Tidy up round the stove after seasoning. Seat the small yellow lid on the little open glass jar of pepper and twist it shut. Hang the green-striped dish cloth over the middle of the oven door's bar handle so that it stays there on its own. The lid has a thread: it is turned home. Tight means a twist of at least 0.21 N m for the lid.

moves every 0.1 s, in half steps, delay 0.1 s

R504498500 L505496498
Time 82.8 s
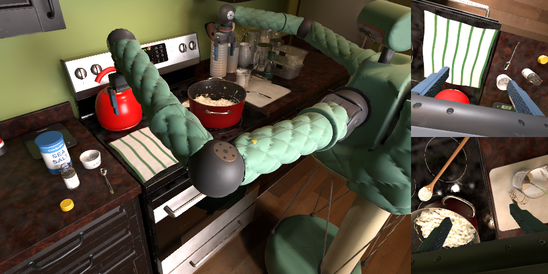C536 R526617599500600500574500568110e645585639 L437611451500600500426500432110e509587350

L502498492
R503496499 L495504484e504478502
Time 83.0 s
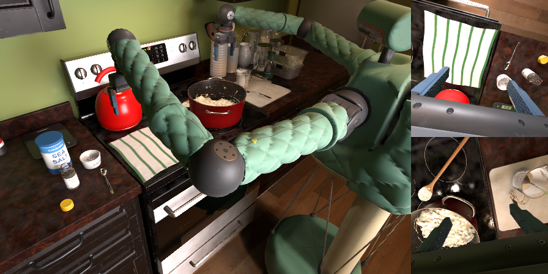C536 R526617599500600500574500568110e645585639 L437611450500600500426500432110e509587350

L482514470e507470499
L468520454e517452493
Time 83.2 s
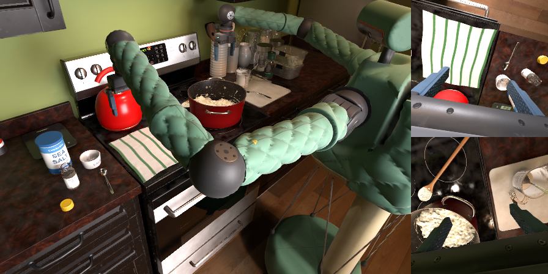C536 R526617599500600500574500568110e644585639 L435613448500600500426500433110e510586349

L456530438e515464492
L446536426e508492493
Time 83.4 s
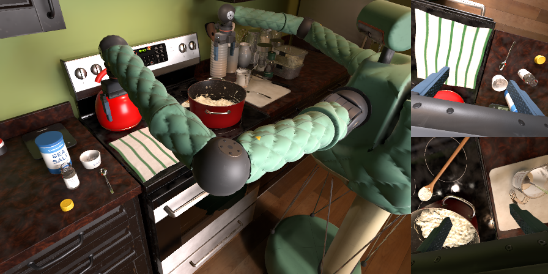C536 R526617599500600500574500568110e644585639 L430616442500600500426500433110e513582347

L438542420e499514497
L435544418e496520500
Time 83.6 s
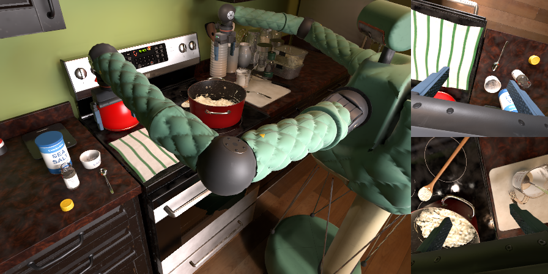C536 R526617599500600500574500568110e644585639 L423621434500600500426501432110e514582346

L435544418e487524507
L437542422e484528509
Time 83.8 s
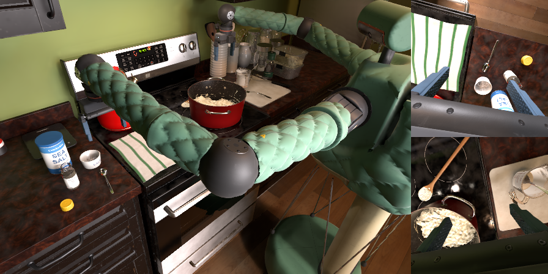C536 R526617599500600500574500568110e644585639 L416626425501600500426501432110e515582345

L440542425
L439542423
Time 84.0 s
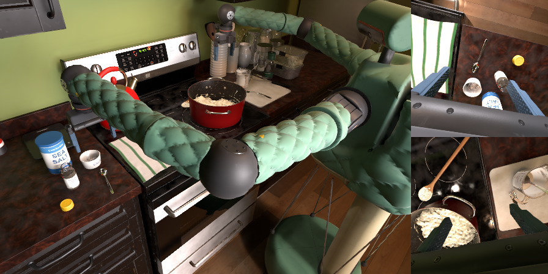C536 R526617599500600500574500568110e645585639 L409631418501600500426501432110e514583346

L439546423
L444548427
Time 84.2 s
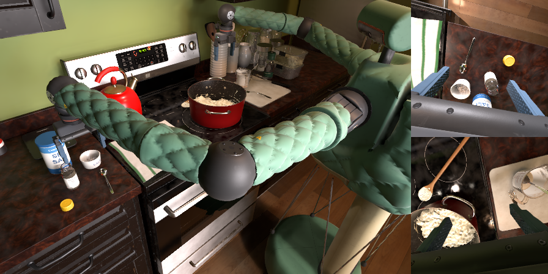C536 R526617599500600500574500568110e645585639 L402635409500600500426501432110e513586346

L448558432
L455568440
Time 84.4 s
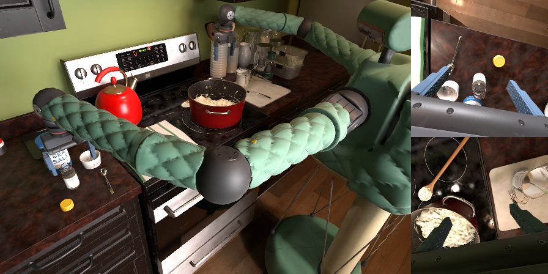C536 R526617599500600500574500568110e645585639 L395641402500600500426501432110e511590347

L465574450
L475572462
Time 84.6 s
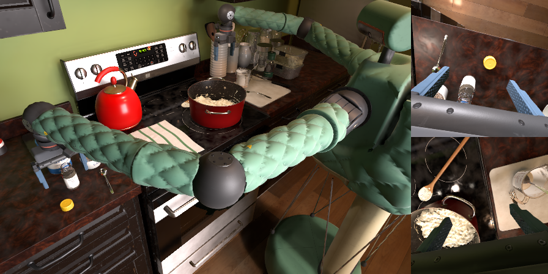C536 R526617599500600500574500568110e645585639 L391649396501600500426501432110e509595349

L485556472
L495536484
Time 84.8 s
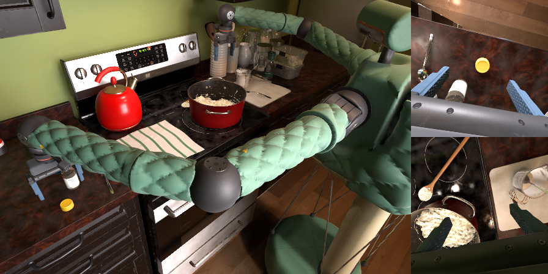C536 R526617599500600500574500568110e645585639 L388656393501600500426501432110e508599349

L503516490
L507504495
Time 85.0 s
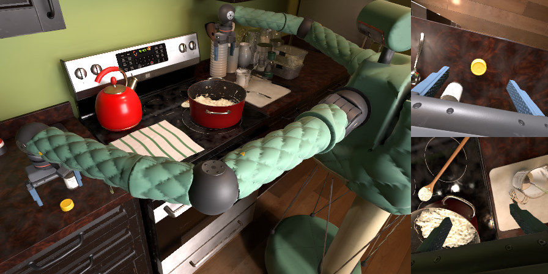C536 R526617599500600500574500568110e645585639 L387658392500600500426500432110e508600350

hold
hold
L510500498500500500472
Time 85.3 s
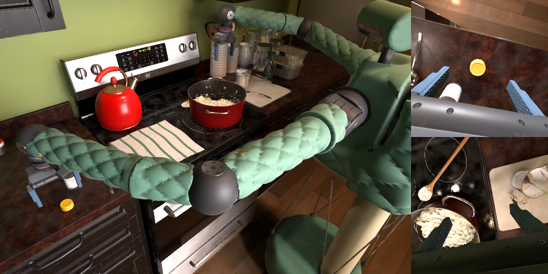C536 R526617599500600500574500568110e645585639 L387659392500600500426500432110e508601350

L511516501
L512536504500500500460
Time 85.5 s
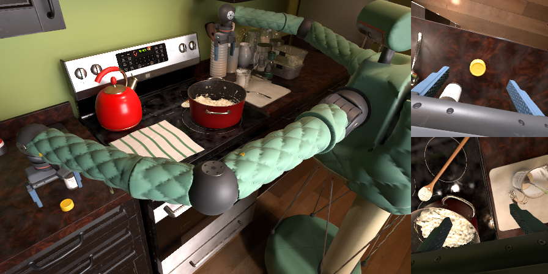C536 R526617599500600500574500568110e645585639 L387659392501600500426500432108e507601350

L512554504501500503460
L510562503501500503478
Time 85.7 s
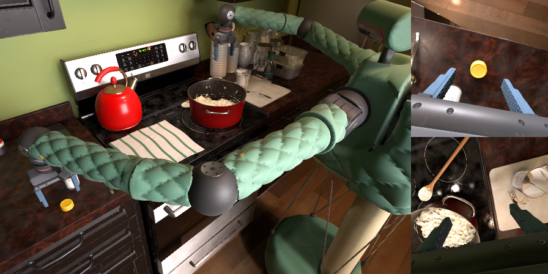C536 R526617599500600500574500568110e645585639 L387664393501600500426500432065e507601350

L509548500
L507530499
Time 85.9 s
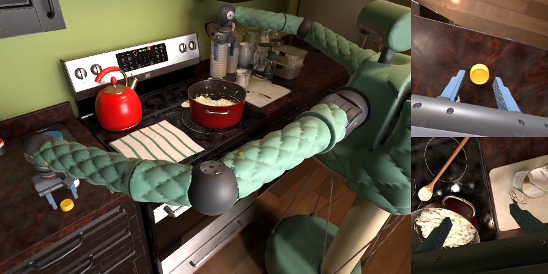C536 R526617599500600500574500568110e645585639 L387671394500600500427500432054e507602350

L508510498
hold
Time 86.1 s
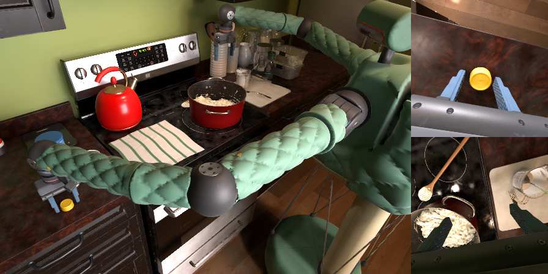C536 R526617599500600500574500568110e645585639 L387674394500600500427500432054e507603350

L508498498
L506498497500500500460
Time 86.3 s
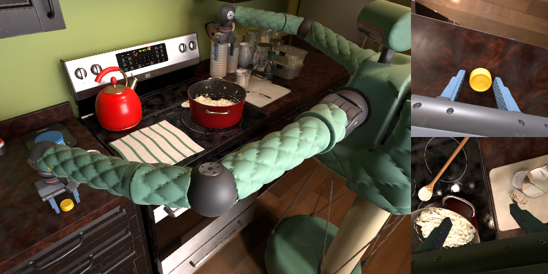C536 R526617599500600500574500568110e645585639 L387674394500600500427500432054e507603350

L506498497500500500460
L508498498500500500460
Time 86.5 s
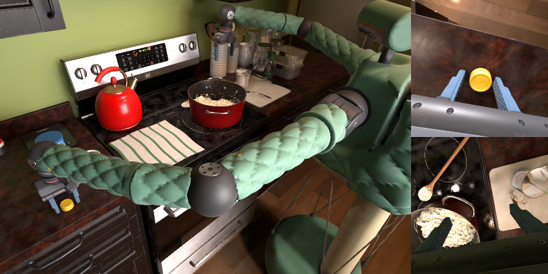C536 R526617599500600500574500568110e645585639 L387674393500600500427500432049e507603350

L508500498499500502461
hold
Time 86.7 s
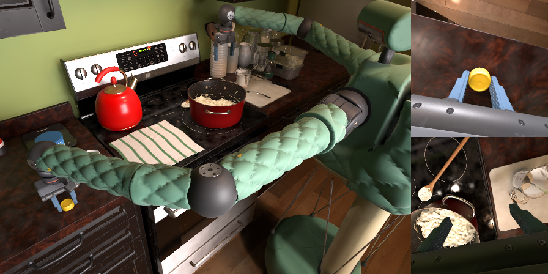C536 R526617599500600500574500568110e645585639 L387674393500600500427500432038e507603350

hold
hold
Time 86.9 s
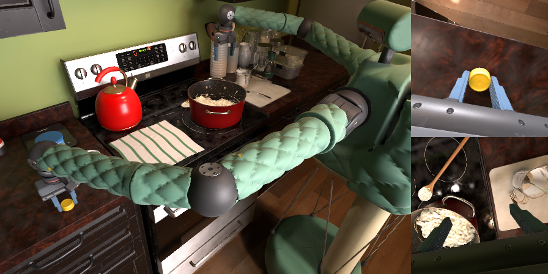C536 R526617599500600500574500568110e645585639 L388674393500600500427500432038e507603350

hold
L508482498500502500500
L508460498500498500500
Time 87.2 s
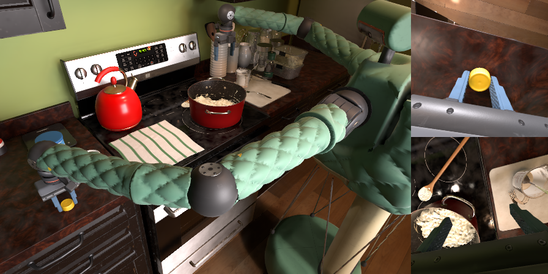C536 R526617599500600500574500568110e644585639 L388673394500600500426500432038e507603350

L507426499500482500500
L507404504500460500500
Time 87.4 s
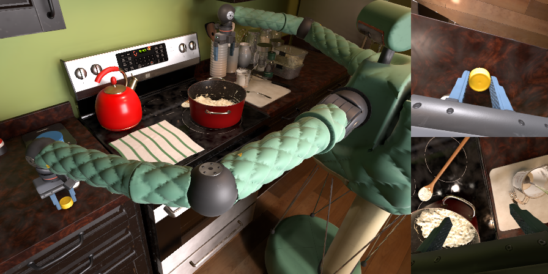C536 R526617599501600500574500568110e645585639 L387667394500600500430500428038e507601350

L507404508500432500500
L508412511500408500500
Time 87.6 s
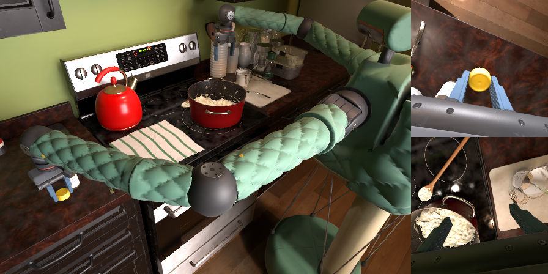C536 R527617599500600500574500568110e645585639 L387656395500600500448500415038e507604351

L505434516500396500500
L501452523499392502500
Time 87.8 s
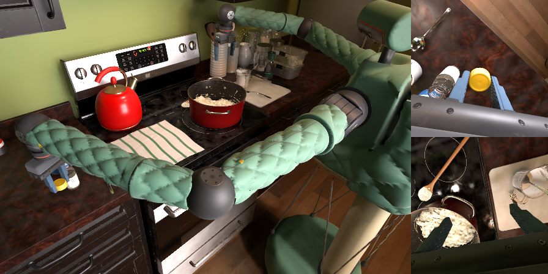C536 R526617599500600500574500568110e645585639 L387649397500600500482500402038e505610352

L499470531499392502500
L499476536500392500500
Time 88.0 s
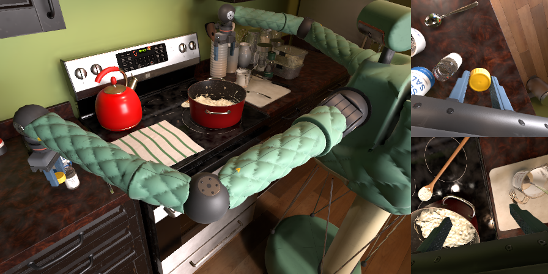C536 R526617599500600500574500568110e644585639 L386646400500600500520500402038e503617356

L500484538500392500500
L499492540500396500500
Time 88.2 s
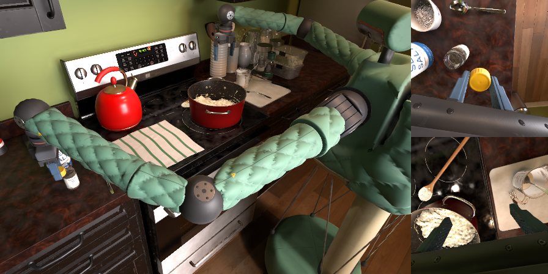C536 R526617599500600500574500568110e645585639 L385644404500600500556500417038e500623361

L499498540499394502500
L496500541500392500500e471538559
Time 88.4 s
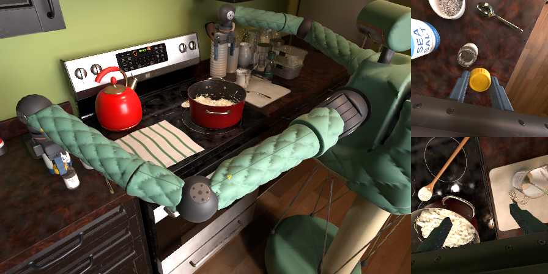C536 R526617599500600500574500568110e645585639 L384644408500600500583500444038e498627365

L497506539500394500500e478510541
L498508533500404500500e481496531
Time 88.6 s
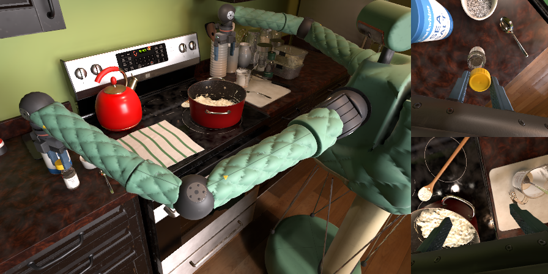C536 R526617599500600500574500568110e645585639 L383645413501600500598499479038e496628368

L500508521499424502500
L502508513501450503500
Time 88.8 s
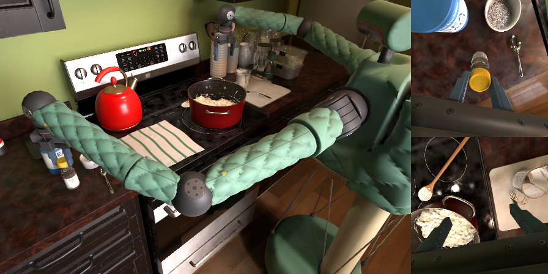C536 R526617599500600500574500568110e645585639 L383646416500600499600500509038e495627369

L504506505502476501500
hold
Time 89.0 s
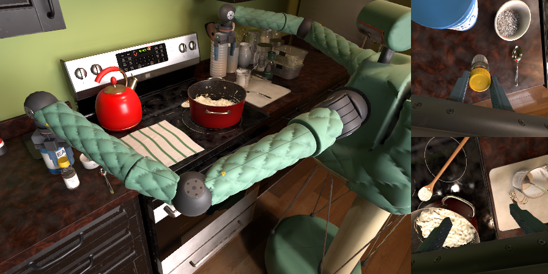C536 R526617599500600500574500568110e645585639 L383647416500600500598500519038e495628369

L504498497500498500500
hold
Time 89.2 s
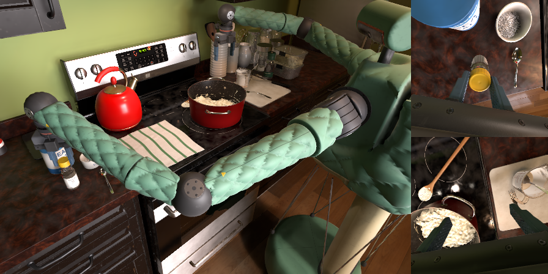C536 R526617599500600500574500568110e645585639 L383647416500600500598500520038e495628369

L505496498
L506498497
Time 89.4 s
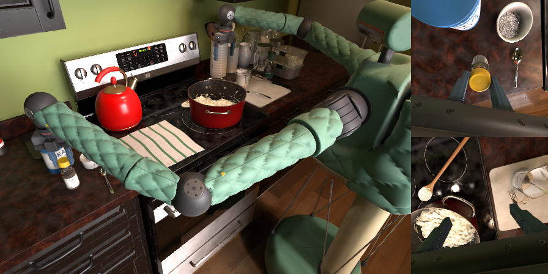C536 R526617599500600500574500568110e645585639 L383647416500600500598500520038e495628369

L507500495
L506502497500498500500
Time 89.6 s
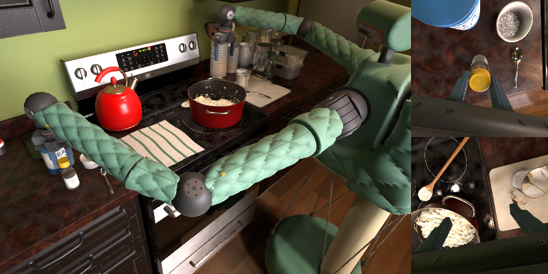C536 R526617599500600500574500568110e645585639 L383648416500600500598500520038e496628369

L505504498
L504506497
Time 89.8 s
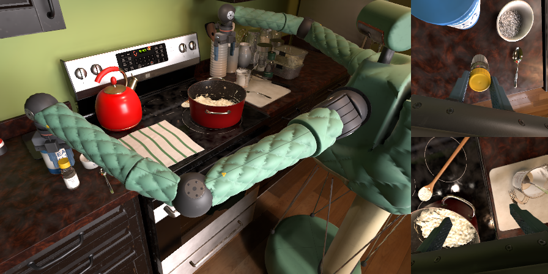C536 R526617599500600500574500568110e645585639 L383648416500600500598500520038e496628369

L504504497
L505504498
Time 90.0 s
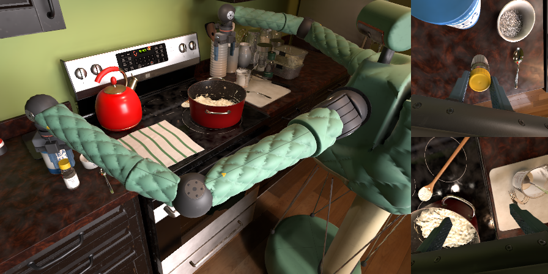C536 R526617599500600500574500568110e645585639 L383649416500600500598500521038e496628368

L505504498
L505506498
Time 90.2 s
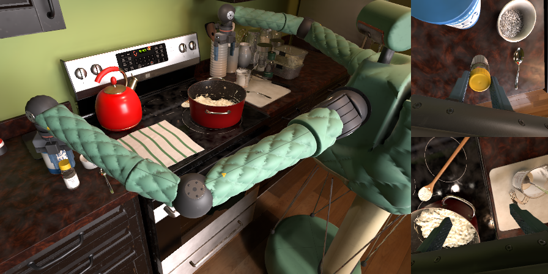C536 R526617599500600500574500568110e645585639 L383650416500600499598500520038e496628368

L505506498
hold
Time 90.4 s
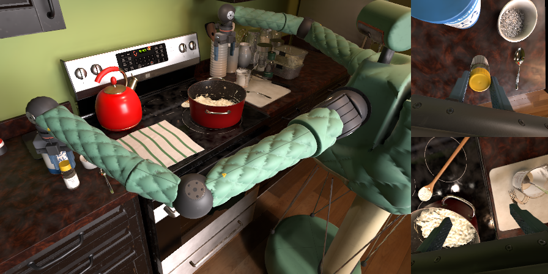C536 R526617599500600500574500568110e645585639 L383651416500600499598500520038e496628368

hold
hold
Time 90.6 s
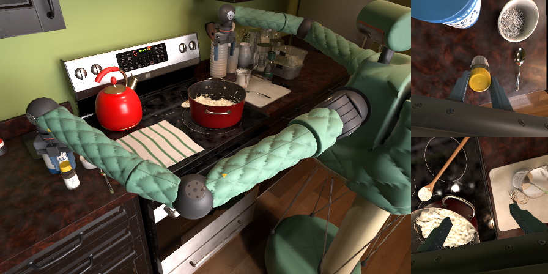C536 R526617599500600500574500568110e645585639 L383651416500600500598500520038e496628368

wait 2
L508492498
L508490498
L508492498
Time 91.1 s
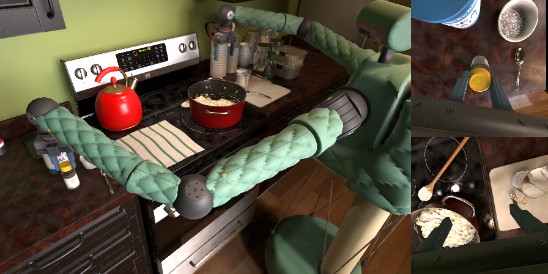C536 R526617599500600500574500568110e645585639 L383651416500600499598500520038e497628367

hold
hold
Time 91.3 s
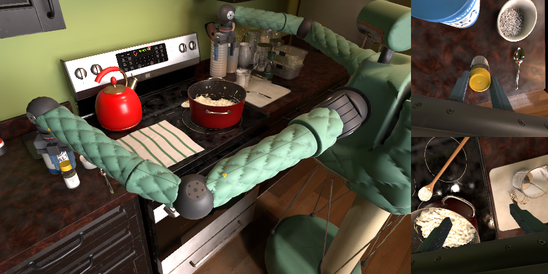C536 R526617599500600500574500568110e645585639 L384651416500600500598500520038e497628367

hold
L505500498502510501500
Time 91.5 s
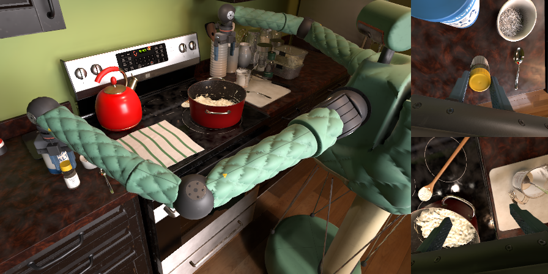C536 R526617599500600500574500568110e645585639 L384651416500600500598500520038e497628367

L505506498502524501500
L504508497502544501500
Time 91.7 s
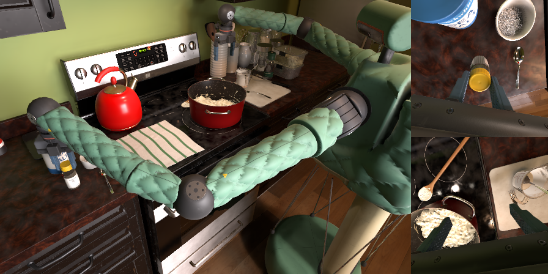C536 R526617599500600500574500568110e645585639 L384651416500600500599500512038e497628366

L504512497500562500500
L503518499500574500500
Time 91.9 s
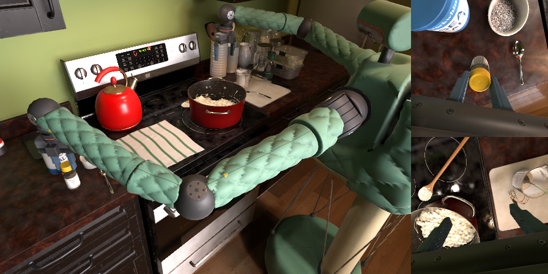C536 R527617599500600500574500568110e645585639 L384652416500600501600500492038e497627366

L503524499500580500500
L503530499500580500500
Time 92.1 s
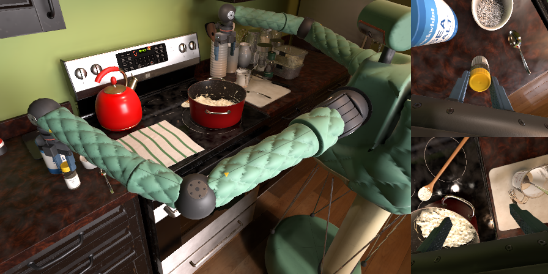C536 R527617599500600500574500568110e644585639 L384652416499600501593501464038e497627366

L503534499498580499500
L503540499498580499500
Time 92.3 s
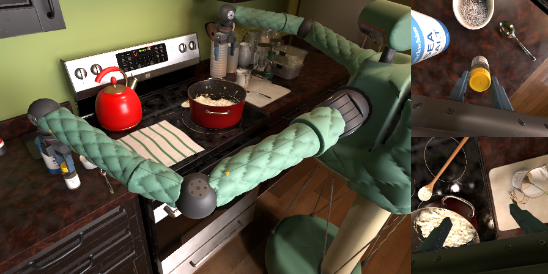C536 R527617599500600500574500568110e644585639 L384652416499600501579502439038e497626366

L503544499499580497500
L503546499499580497500
